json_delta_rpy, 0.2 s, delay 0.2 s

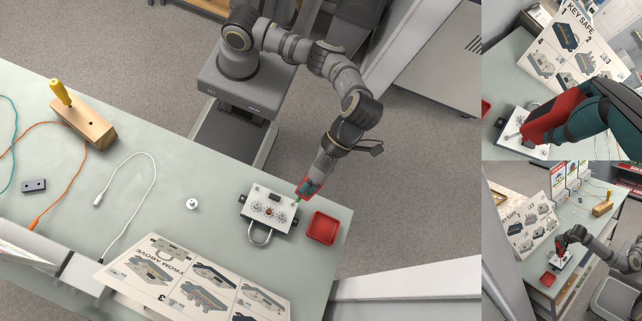R 444 336 227, -1 0 -100, 96 -26 -1, 37, tips 10 16 107, 18 65 108, 3 66 108. Base. Camera 779 216 990, -39 -7 -92, -39 92 9

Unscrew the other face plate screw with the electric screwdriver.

{"arm": {"position": {"x": -1.3, "y": -0.1, "z": -6.3}, "grip": 0.27}}
